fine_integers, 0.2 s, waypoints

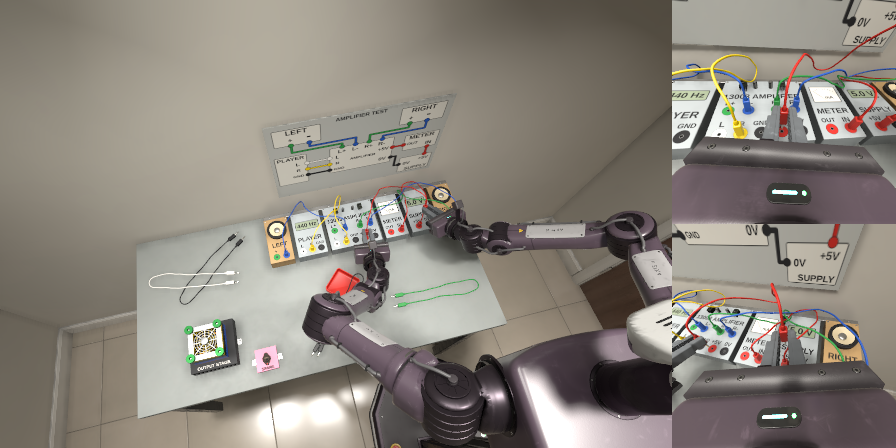R 642 20 965, 80 32 -51, 37 -93 0, 11. L 619 224 898, 93 -5 -37, -5 -100 0, 11. Base. Camera 85 419 2067, 45 -7 -89, -15 -99 0
64232,1962,96525,-25318,-4791,-14480,1063,61873,22420,89758,25774,-699,17475,1075,0,0,0

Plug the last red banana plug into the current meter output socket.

64254,1970,96551,-25315,-4789,-14485,0,61868,22410,89763,25774,-700,17475,0,-2,-4,3
